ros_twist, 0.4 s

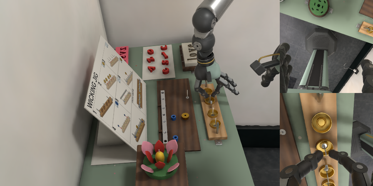R 335 -447 56, -11 5 -99, -96 24 12, 9, tips 0 -15 145, 23 95 134, 0 12 147, -23 94 137. L 330 -67 335, 0 0 -100, 0 -100 0, 126, tips 0 76 145, 23 -74 147, 0 -74 147, -23 -74 147. Base. Camera 698 357 800, -9 -77 -63, -97 22 -12

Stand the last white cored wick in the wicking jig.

right_twist: {linear: {x: 0.039, y: -0.037, z: 0.042}, angular: {x: 0.00, y: 0.00, z: 0.00}}
right_gripper: {position: 0.013}
right_thumb: {thumb_x: 0.000, thumb_y: 0.000, thumb_z: 0.000}
right_index: {index_x: 0.000, index_y: 0.009, index_z: -0.009}
right_middle: {middle_x: 0.000, middle_y: 0.000, middle_z: 0.000}
right_ring: {ring_x: 0.000, ring_y: 0.011, ring_z: -0.011}
left_twist: {linear: {x: 0.000, y: 0.000, z: 0.000}, angular: {x: 0.00, y: 0.00, z: 0.00}}
left_gripper: {position: 0.126}
left_thumb: {thumb_x: 0.000, thumb_y: 0.000, thumb_z: 0.000}
left_index: {index_x: 0.000, index_y: 0.000, index_z: 0.000}
left_middle: {middle_x: 0.000, middle_y: 0.000, middle_z: 0.000}
left_ring: {ring_x: 0.000, ring_y: 0.000, ring_z: 0.000}
cmd_vel: {linear: {x: 0.000, y: 0.000}, angular: {z: 0.000}}
